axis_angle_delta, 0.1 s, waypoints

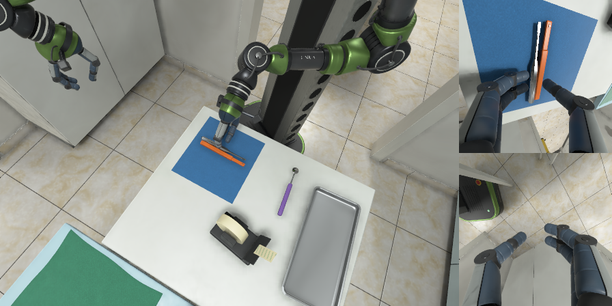R 678 -64 141, 0 0 -100, 100 0 0, 29, tips 0 -23 145, 12 22 146, -12 22 146. L 406 224 38, 33 21 -92, 78 49 39, 22, tips 0 20 145, 12 -19 146, -12 -19 147. Base. Camera 603 524 669, -27 -36 -89, -86 50 7

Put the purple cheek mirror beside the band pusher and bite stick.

right position: 0.0 0.0 0.0; rotation: 0.39 -0.92 -0.04 0.1; gripper: 2.9; thumb: 0.0 0.0 0.0; index: 0.0 0.0 0.0; middle: 0.0 0.0 0.0
left position: -1.7 4.5 3.4; rotation: -0.17 0.18 0.97 16.9; gripper: 2.2; thumb: 0.0 0.1 0.0; index: 0.0 0.1 0.0; middle: 0.0 0.0 0.0
